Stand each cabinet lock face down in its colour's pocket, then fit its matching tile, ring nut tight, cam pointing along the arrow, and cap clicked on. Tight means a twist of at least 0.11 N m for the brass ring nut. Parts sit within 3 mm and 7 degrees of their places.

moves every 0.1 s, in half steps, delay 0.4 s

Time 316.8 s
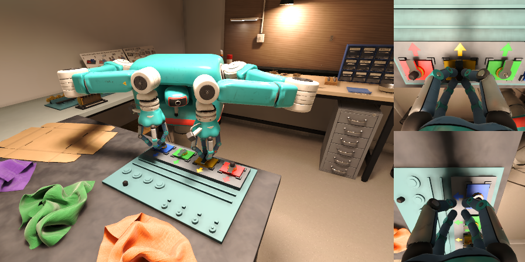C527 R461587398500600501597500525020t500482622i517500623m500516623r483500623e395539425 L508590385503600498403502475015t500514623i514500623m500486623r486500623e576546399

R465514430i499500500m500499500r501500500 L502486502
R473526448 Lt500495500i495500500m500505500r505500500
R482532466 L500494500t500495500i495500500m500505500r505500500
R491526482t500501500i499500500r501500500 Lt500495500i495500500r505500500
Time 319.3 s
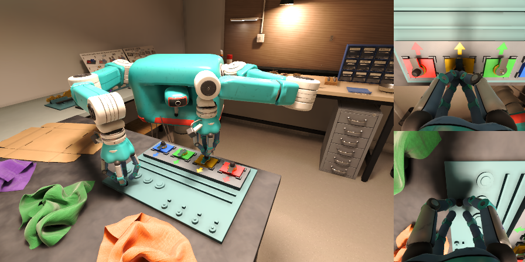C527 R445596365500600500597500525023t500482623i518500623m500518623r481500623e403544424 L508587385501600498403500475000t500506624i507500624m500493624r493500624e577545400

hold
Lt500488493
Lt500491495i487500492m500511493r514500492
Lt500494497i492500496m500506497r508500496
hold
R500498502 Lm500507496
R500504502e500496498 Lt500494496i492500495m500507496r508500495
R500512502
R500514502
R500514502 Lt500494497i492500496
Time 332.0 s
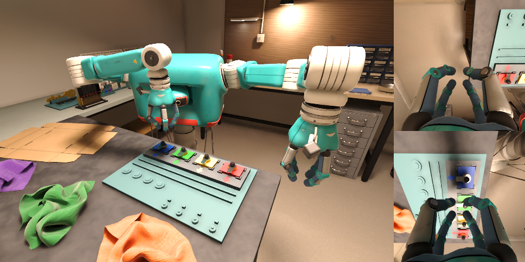C527 R469571401500600500597500526024t500481623i519500623m500518623r481500623e402530426 L556568333501600498403500475024t500519623i519500623m500482624r481500623e577533401

R402496522e412496544
R402496520e417504547
R404498520e423508550
R415498518e433506550
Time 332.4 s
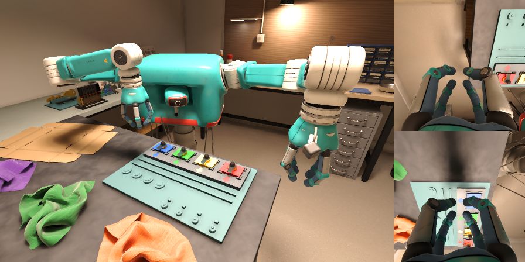C527 R447571405500600500597500526023t500482623i518500623m500518623r482500623e381530431 L556568333501600498403500475024t500519623i519500623m500482624r481500623e577533401

R430498515e448500545
R449498510e463504534
R466496508e477502522
R480496506
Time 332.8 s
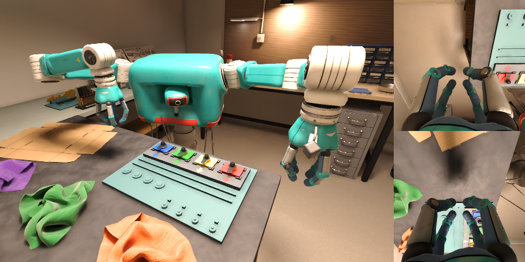C527 R426571409501600501597499526023t500482623i518500623m500518623r482500623e362529441 L556568333501600498403500475024t500519623i519500623m500482624r481500623e577533401

R491498504
hold
hold
hold
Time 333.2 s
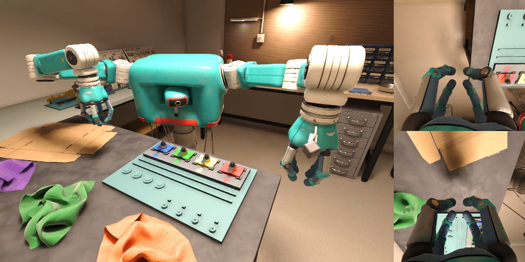C527 R413571411501600501597499526023t500482623i518500623m500518623r482500623e353530449 L556568333501600497403500475024t500519623i519500623m500482624r481500623e577533401

hold
hold
hold
hold
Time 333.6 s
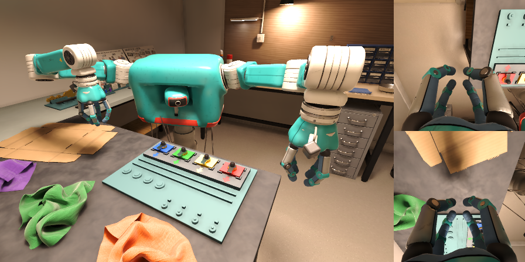C527 R412571412500600501597499526023t500482623i518500623m500518623r482500623e352530450 L556568333501600497403500475024t500519623i519500623m500482624r481500623e577533401

hold
hold
hold
hold
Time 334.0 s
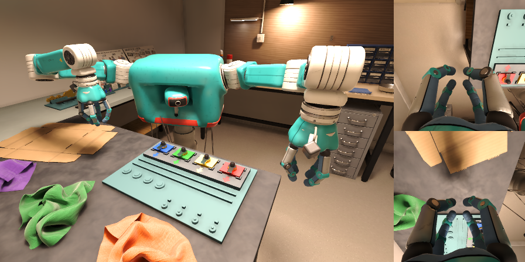C527 R412571412500600501597499526023t500482623i518500623m500518623r482500623e352530450 L556568333501600497403500475024t500519623i519500623m500482624r481500623e577533401

hold
hold
hold
hold
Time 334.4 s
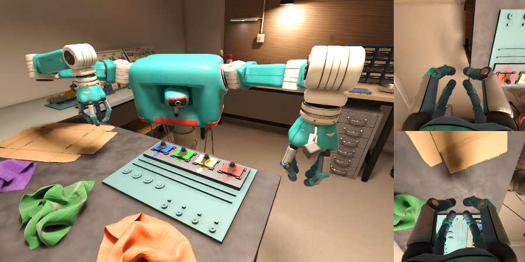C527 R412571412500600501597499526023t500482623i518500623m500518623r482500623e352530450 L556568333501600497403500475024t500519623i519500623m500482624r481500623e577533401

done
